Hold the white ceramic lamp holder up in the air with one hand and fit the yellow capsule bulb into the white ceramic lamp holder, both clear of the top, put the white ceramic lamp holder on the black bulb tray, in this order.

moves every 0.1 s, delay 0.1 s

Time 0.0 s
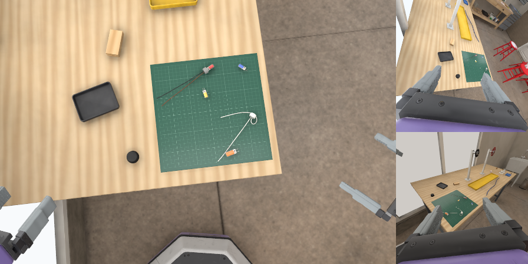C581 R573668263427535559553474580094e641665153 L426669246532559574594468485094e403718182

hold
L496505512502499499500e507506498
L491514531505496496500e520515498
L485522550507494494500e536523502
L482526559509493493500e549525508
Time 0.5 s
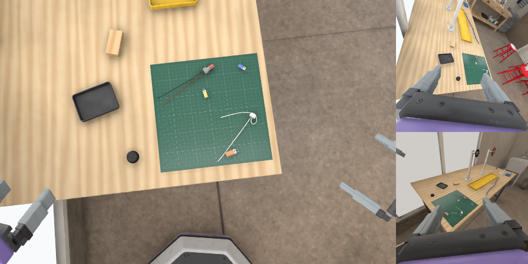C581 R573668263427534559553474580094e641665153 L424672251532556577593466486094e405719182

L481527562510492493500e557522515
L481527563510491493500
L482527563510490493500
L481526563510489494500
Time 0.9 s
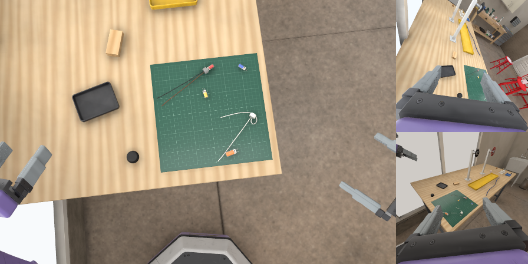C581 R573668263427535559553474580094e641665153 L418680272529545584591460490094e421727186

L481526563511488494500
L480526563511488494500e557494527
L481526563511487494500e563486533
L482525563510486494500e558479534
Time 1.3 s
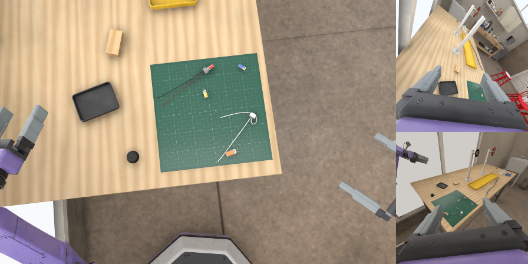C581 R573668263427535559553474580094e641665153 L411689292522533592589454496094e438727193

L483525564510485494500
L483524564509484495497
L484524564509482495500
L486523564509481495496
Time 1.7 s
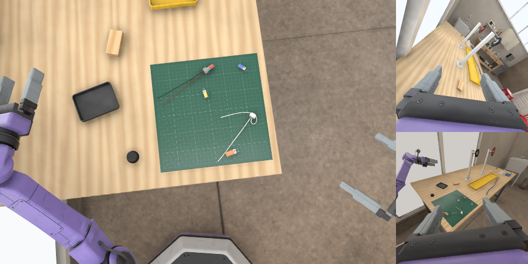C581 R573668263427535559553474580094e641665153 L405697313509522597586448504091e453720204

L490523565509479494500
L494522565508478495496e512467529
L502521563505477495500e508463529
L511519561502477496497
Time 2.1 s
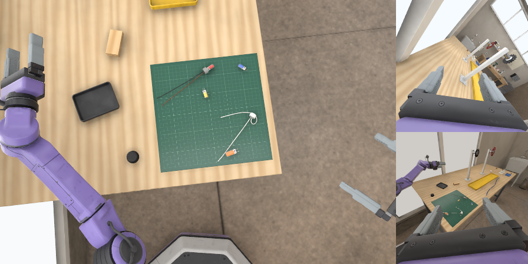C581 R573668263427535559554474580094e641665153 L402704335488512598580442517083e459710214

L525517555499480497500
L539514547495485499496
L553511538492492500500
L563508531490499501496
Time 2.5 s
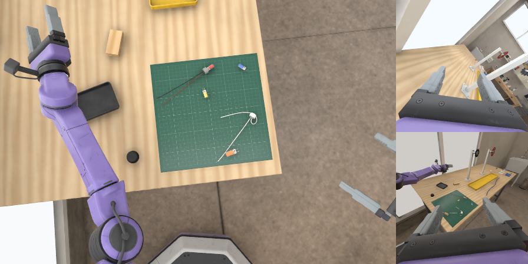C581 R573668263427535559553474580094e641665153 L409711352468515594573441534076e460696223

L571506524489505502500
L573504518488510502496
L574503511487513503500
L574502505486515504496
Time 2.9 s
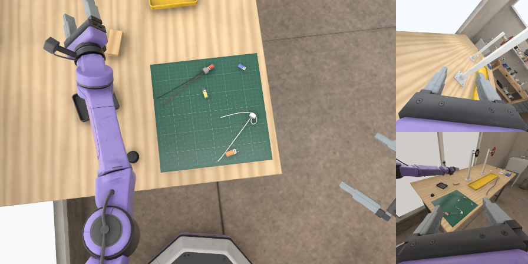C581 R573668263427535559553474580094e641665153 L431713360472525593576447538068e461680229

L575502498486517504500
L575502493487519505496
L574502486487520505500
L573501481487520506497
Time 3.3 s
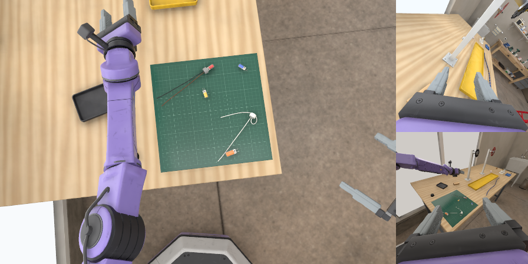C581 R573668263427535559553474580094e641665153 L454713360487537592585457530060e464667230

L571500475487520507500
L569499470488520508496
L567499464488519508500
L564499460488519509496
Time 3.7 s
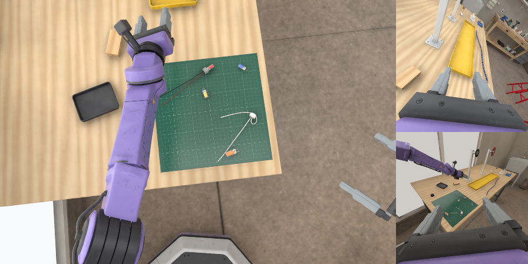C581 R573668263427535559553474581094e641665153 L477713352503549587594468515053e467653229

L561500457489518509500
L558500455489518510496
L555503452490518510500
L553506450489517511496
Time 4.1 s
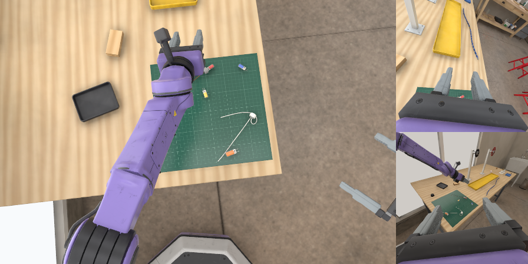C581 R573668263427535559553474581094e641665153 L498712339514560579598480498045e467641226

L551510449489517511500
L550514449489517511500
L548519449489517511500
L546526450489517511500
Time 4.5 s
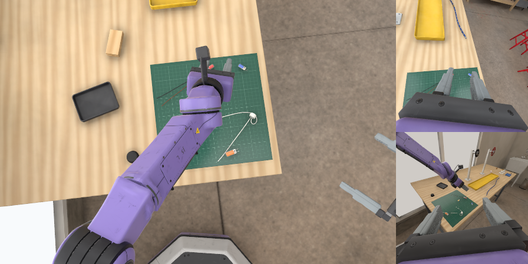C581 R573668263427534559553474581094e641665153 L515714323520570569598492480041e466634224

L544533452489518510500
L543540456488519509497
L540547462488519508500
L537553469488519507500
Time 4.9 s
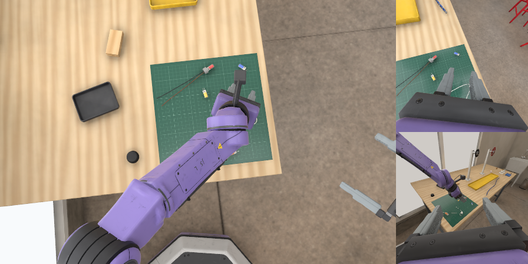C581 R573668263427535559553474580094e641665153 L530725308524580555592500461038e467637224

L528546477490515505500
L516529487
L506511495497504501500
hold
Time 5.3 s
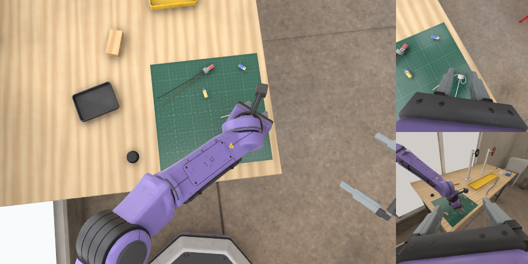C581 R573668264427535559553474581094e641665153 L539738301526586543585500447038e469651228

hold
hold
L500503501
L501507501500500500497
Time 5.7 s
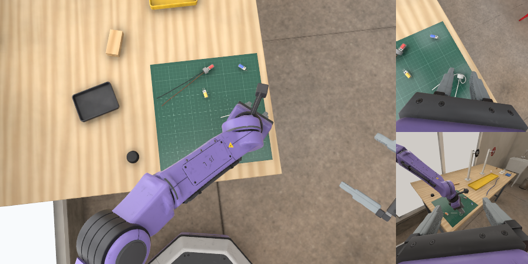C581 R573668263427535559553474580094e641665153 L539739301527587542584500446038e468652228

L501512501
L501515501500500500494
L500516501
L500514501
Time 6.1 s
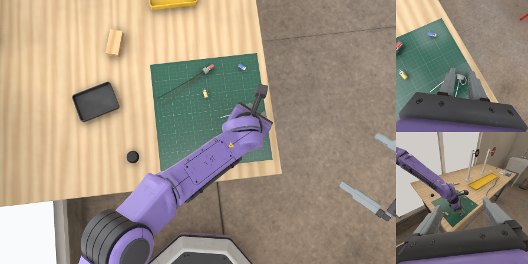C581 R573668263427535559553474580094e641665153 L539742301527587542584500446031e469655228

L500512500
L500508500
L500505500
hold
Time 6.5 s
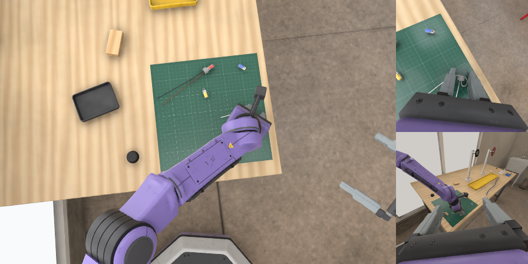C581 R573668263427535559553474580094e641665153 L539746301527587542584500446031e470658228

hold
hold
L499500500
L499500500500500500469
hold
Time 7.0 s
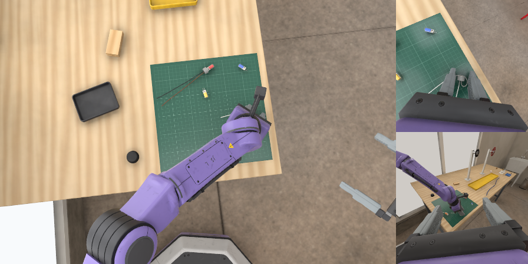C581 R573668263427535559553474580094e641665153 L539747301527587542584500446029e470658228

hold
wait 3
L499489500
L498478499
L496464499499500498500
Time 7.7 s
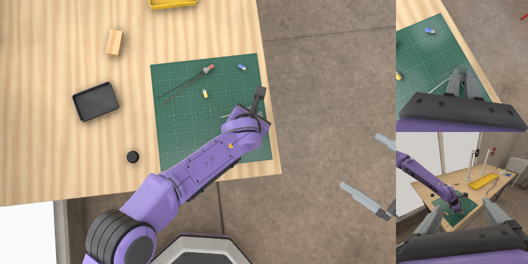C581 R573668263427535559553474581094e641665153 L539745301527587542584500446016e470658228

R498501501 L494459497496501497500
R491506507497502498500 L492459496492501494500
R482514516493505495500 L491463494488502491500
R471524527488509492500 L488468493486502489500
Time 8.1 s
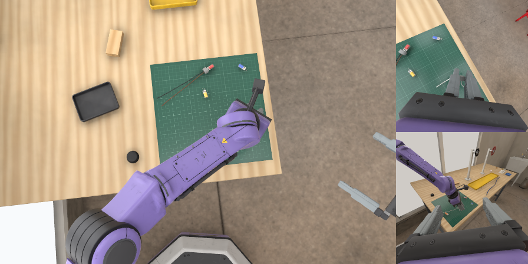C581 R572669264428536559554475580094e641664154 L537733300530587538584495446016e465649229

R462532534485511489491 L485470493484503488500
R456536538484513488500 L483472492484503488500
R454538539485514488485 L481473491484503488500
R454538539486515488500 L478475490484503488500
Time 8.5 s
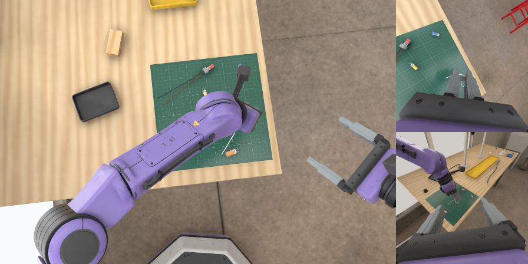C581 R560679275440554560561481577078e638648168 L532723298542588522581475447016e452648231

R455539539487515488492 L475476490484503488500
R455540538489514488500 L472478489484503488500
R455540538490514489492 L470479488484503488500
R456541537491514491500 L467480488484502488500
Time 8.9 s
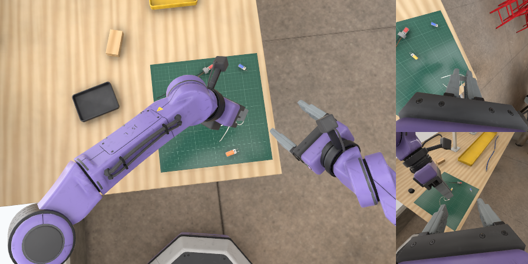C581 R546693288458570559570484569062e619627190 L525715294554584506575456450016e440650231

R456541537493515492492 L464481487484502488500
R456542536494515494500 L461483486484503488500
R455543535496514496492e423516541 L458484486484503488500
R455545533497514499500 L454486485484503488500
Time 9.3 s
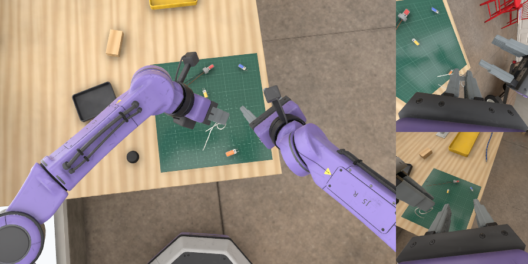C581 R531706300474578557579483559046e594623208 L513709290564576491567439458016e428652230

R455547531498514502492 L452487485484503488500
R457549528498516506500 L450489484484503488500
R459550525497516510494 L449491484485503488500
R465547520497515512500 L451492485486502489500
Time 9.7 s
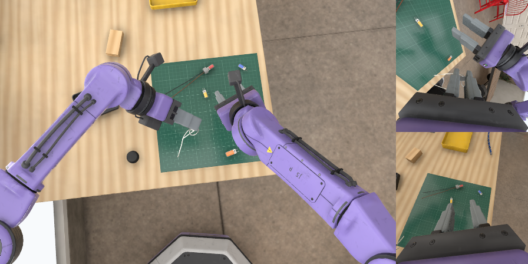C581 R517722310482580558588487546032e572634219 L498705285573564477556424468016e417656226

R471543515497513512500 L454494487487502491500
R478536509499509509500 L463495489490502493500
R484529505 L472497491492502495500
R491519502 L483499494
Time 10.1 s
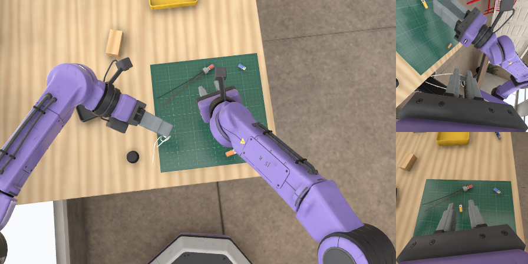C581 R507736315480579557594499534032e562649224 L483702281579553468548415478016e409659223

hold
R500503501 L497500499
hold
hold
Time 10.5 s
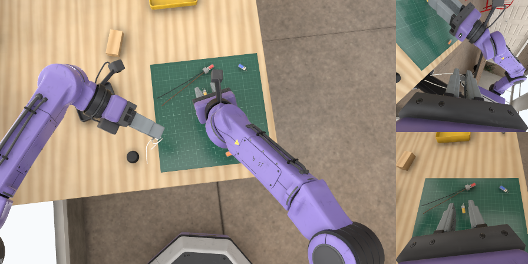C581 R506739315480579558594500533032e560654224 L480702280579550466546414480016e407660222

hold
R500503500
R500507500501500501496
R500511499502500501500
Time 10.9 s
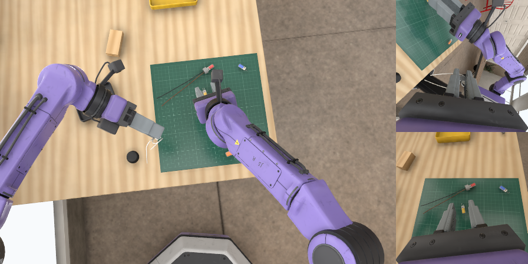C581 R506740315480579558594500533032e560654224 L480702280579550466546414480016e407660222

R500514500503500501492
R499515499
R499515499
R500512499
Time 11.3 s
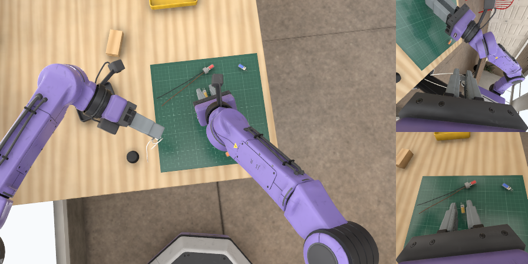C581 R506744315479577560594500533024e558656224 L480702280579550466546414480016e407660222

R500508500
R501505500
hold
R500501500
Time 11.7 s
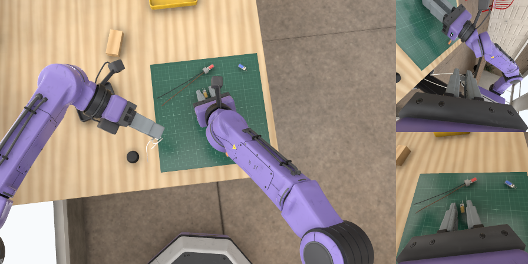C581 R506747315479577560594500533024e558658224 L480702280579550466546414480016e407660222

hold
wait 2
R500500500500500500476
hold
hold
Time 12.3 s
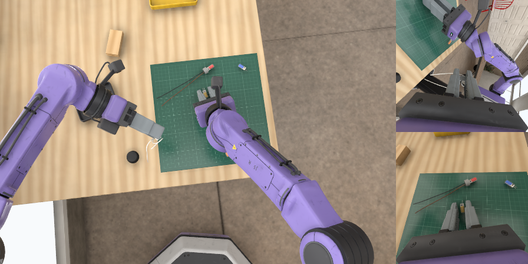C581 R506747315479577560594500533009e558658224 L480702280579550466546414480016e407660222

hold
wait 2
R500487499
R500475498502499500500e502475497
R499465498507496499500e495462494
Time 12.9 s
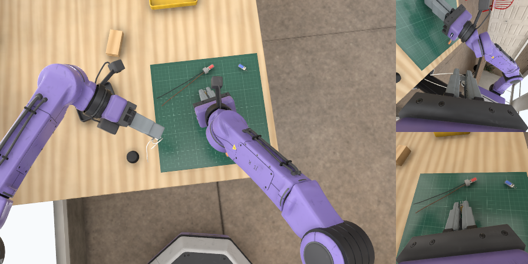C581 R506746315479577560594500533009e558658224 L480702280579550466546414480016e407660222

R500467497512493498500e491461492
R500473496515491497500
R500480496515491497500
R500482496516491497500
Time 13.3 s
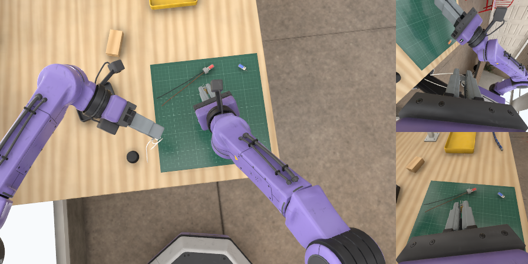C581 R506735314476569568592493539009e556646222 L480702280579550466546414480016e407660222

R498480496518490498500
R497477496520489497500
R496476495521488497500
R496477494522488497500e530506500
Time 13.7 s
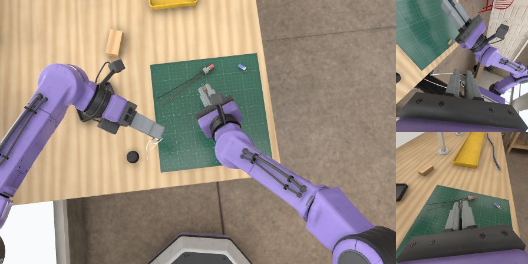C581 R505729312470556577586481547009e566645223 L480702280579550466546414480016e407660222

R497479493522488497500e528509500
R497480492522488497500e522508500
R497481491521488497500e518507500
R497482490521488497500e515507500
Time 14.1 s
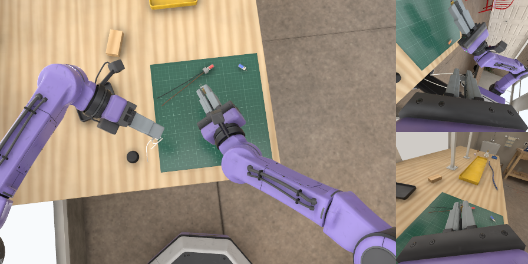C581 R504722310461537584579466551009e575647223 L480702280579550466546414480016e407660222

R496483489521488497500
R496484489521488496500
R496485488522488496500
R496485488522488496500
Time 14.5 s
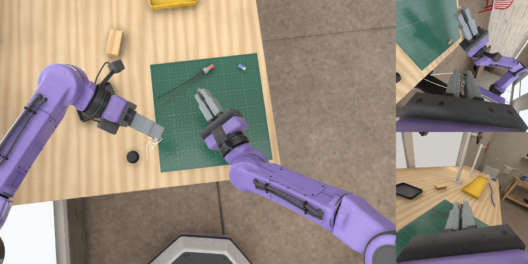C581 R503716306451519585570452552009e580649223 L480702280579550466546414480016e407660222

R496486487522488496500
R495486487521488497500
R495487487521489497500 L500500500
R494487486521488497500
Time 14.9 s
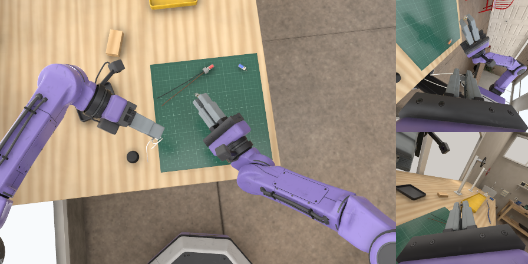C581 R501711302440502580561437547009e583652223 L480702280579550466546414480016e407660222

R494488486521488496500
R494488486521488496500
R494489485521489496500
R493490485521488497500
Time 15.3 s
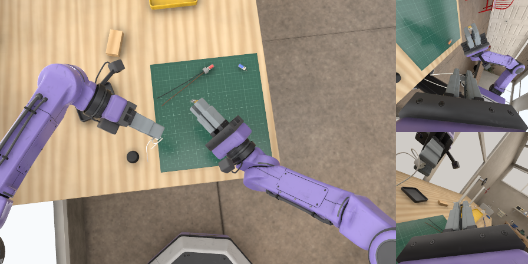C581 R499707298430487570553424538009e584654223 L480702280579550466546414480016e407660222

R492491485521488497500
R492492486521488497500
R491493485521488497500
R491494485520488497500
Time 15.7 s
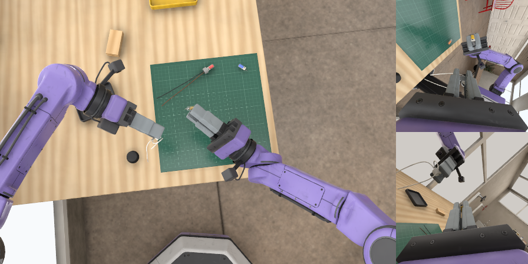C581 R497704293421474555545415525009e583657224 L480702280579550466546414480016e407660222

R491496486520488497500
R491497487521489496500
R491498487521489496500
R490499487520489496500
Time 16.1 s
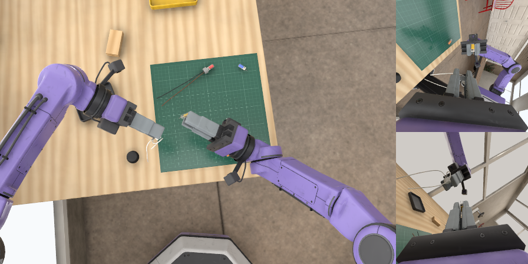C581 R494703288413467537539409510009e581660224 L480702280579550466546414480016e407660222

R488500488518490497500
R485502489514492498500
R481505490
R481505492
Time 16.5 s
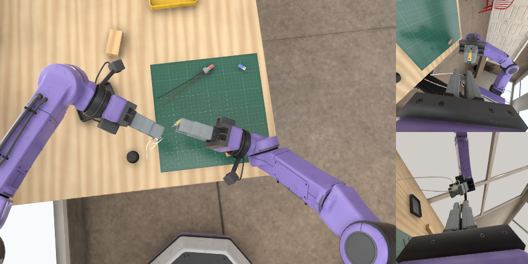C581 R490703285409464521536407496009e576664225 L480702280579550466546414480016e407660222

hold
hold
hold
R500500500
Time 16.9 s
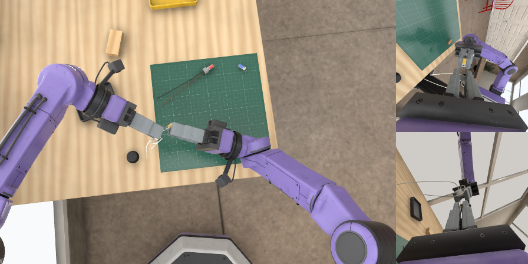C581 R486704283409464520536407495009e573666225 L480702280579550466546414480016e407660222

hold
hold
R498499498
R496499497
R495498496
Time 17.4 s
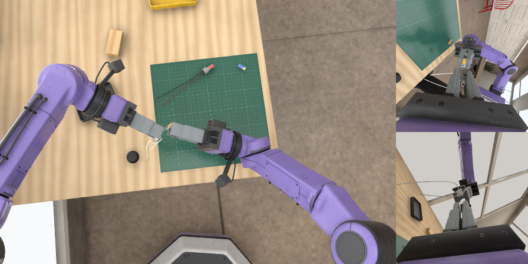C581 R485704283409464520536407495009e573666225 L480702280579550466546414480016e407660222

R494498495500500499500
hold
hold
hold
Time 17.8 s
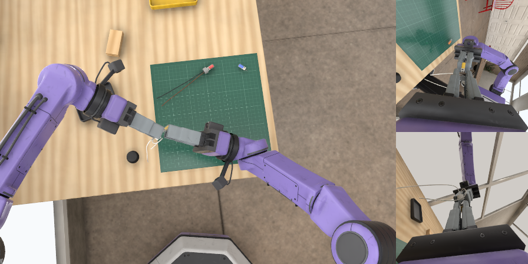C581 R484704281409464520535407495009e573664225 L480702280579550466546414480016e407660222

hold
R500500499
R499499499
R498499498
R498499498
R498499498
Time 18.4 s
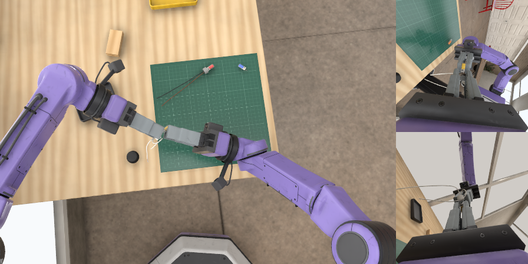C581 R483704281409465520535407495009e573664225 L480702280579550466546414480016e407660222

R498499498
R497499498
R497499497
hold
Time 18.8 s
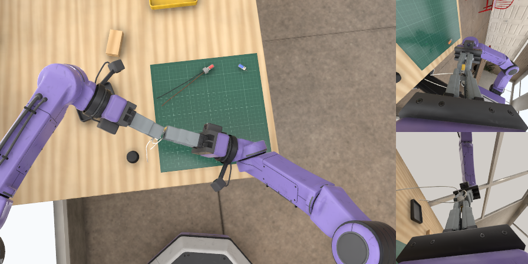C581 R483704281409465520535407495009e573664225 L480702280579550465546414480016e407660222

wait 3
R498499498
R497499497
R496499496
R495498496
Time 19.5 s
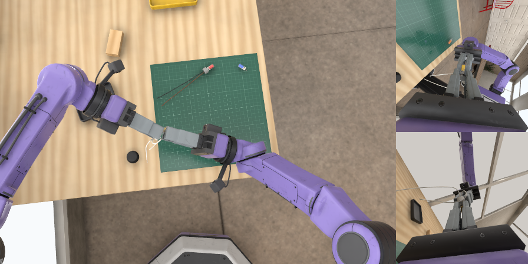C581 R483703280409465520535407495009e573664225 L480702280579550465546414480016e407660222

R495498496
R494498495
R494498495
R494498495
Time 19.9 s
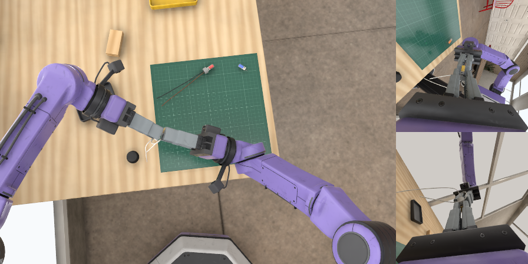C581 R482703280409465521535406495009e573663225 L480702280579550465546414480016e407660222

R495498495e501500500
Re502501500
hold
hold
